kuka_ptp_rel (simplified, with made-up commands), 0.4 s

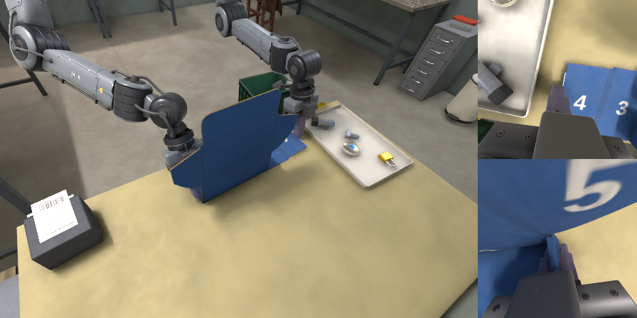R joints 32 13 -41 71 -22 -60 60, 639 -101 26, 52 2 -85, 4 -100 0, 12. L joints 20 1 1 76 2 -84 -2, 592 267 21, 21 1 -98, 3 -100 -1, 0. Torso joints 487. Base. Camera 974 -210 555, -54 36 -76, 52 86 4

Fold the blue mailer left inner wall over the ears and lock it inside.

R: PTP_REL {A1 0.03, A2 0.02, A3 -0.15, A4 0.01, A5 0.24, A6 -0.05, A7 0.07}
R: GRIP(3.1)
L: PTP_REL {A1 0.49, A2 -9.39, A3 16.43, A4 4.68, A5 -5.70, A6 0.81, A7 -6.45}
